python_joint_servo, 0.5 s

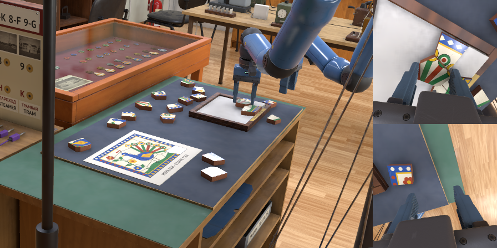R joints 15 10 102 0 -112 -25, 474 -322 75, 0 0 -100, 17 -99 0, 61. L joints -37 34 61 1 -95 -16, 517 -119 52, -1 -1 -100, -81 -59 1, 52. Torso joints 702. Base. Camera -601 1404 687, 62 -69 -37, -71 -70 10
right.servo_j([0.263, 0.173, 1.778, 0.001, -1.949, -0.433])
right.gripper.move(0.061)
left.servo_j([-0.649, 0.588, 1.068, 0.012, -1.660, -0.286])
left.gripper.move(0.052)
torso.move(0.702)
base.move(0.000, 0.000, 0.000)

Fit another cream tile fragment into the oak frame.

left.servo_j([-0.622, 0.601, 1.033, 0.073, -1.651, -0.309])
left.gripper.move(0.042)
